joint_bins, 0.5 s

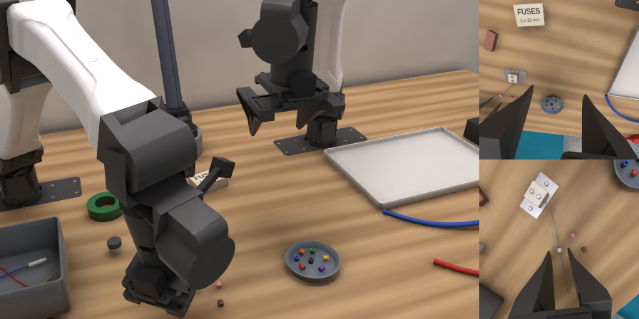R joints 24 39 74 74 77 65, 387 -72 43, -19 16 -97, 66 75 -1, 26. L joints 41 7 88 84 90 38, 247 103 160, 0 -1 -100, 4 100 -1, 75. Camera 844 -180 490, -81 30 -51, 35 94 0

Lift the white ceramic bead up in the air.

126 133 143 110 129 128 88 128 128 128 128 128 128 255
